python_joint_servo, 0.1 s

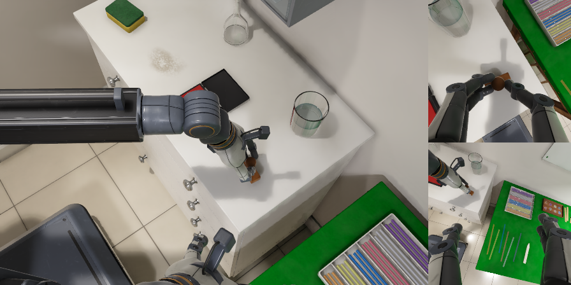R joints 42 115 16 24 -87 30, 488 -435 317, 60 0 -80, 31 -92 23, 126, tips 0 -75 146, 12 74 147, -12 74 147. L joints -34 87 230 -1 -63 91, 676 -243 72, 34 -22 -91, -54 -84 0, 15, tips 0 16 144, 12 -16 146, -12 -17 146. Torso joints 657. Camera 398 -495 929, 26 35 -90, 81 -59 0
right.servo_j([0.736, 2.016, 0.016, 0.413, -1.517, 0.524])
right.gripper.move(0.126)
right.move_thumb(0.000, -0.075, 0.146)
right.move_index(0.012, 0.074, 0.147)
right.move_middle(-0.012, 0.074, 0.147)
left.servo_j([-0.585, 1.523, 0.230, -0.010, -1.104, 1.593])
left.gripper.move(0.015)
left.move_thumb(0.000, 0.016, 0.144)
left.move_index(0.012, -0.016, 0.146)
left.move_middle(-0.012, -0.017, 0.146)
torso.move(0.657)

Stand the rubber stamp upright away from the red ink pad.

left.servo_j([-0.585, 1.507, 0.230, -0.006, -1.088, 1.582])
left.gripper.move(0.000)
left.move_thumb(0.000, 0.008, 0.141)
left.move_index(0.012, -0.010, 0.144)
left.move_middle(-0.012, -0.011, 0.144)
